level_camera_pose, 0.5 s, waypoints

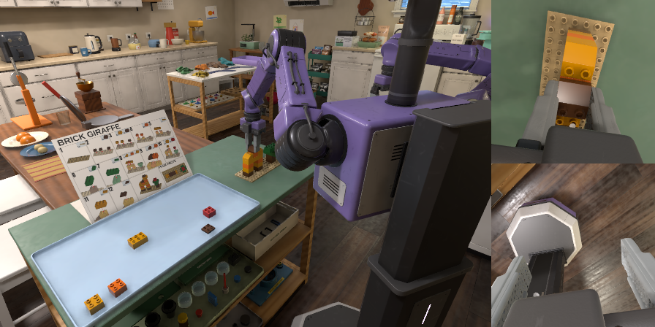R 502 327 1048, 0 100 0, 94 0 33, 94. L 22 497 1094, 0 100 0, -76 0 65, 31. Base. Camera 618, -1 46 89, 100 2 0
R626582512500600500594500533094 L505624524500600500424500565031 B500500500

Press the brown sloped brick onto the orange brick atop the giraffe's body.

R625582512500600500594500533094 L506626524500600500424500565021
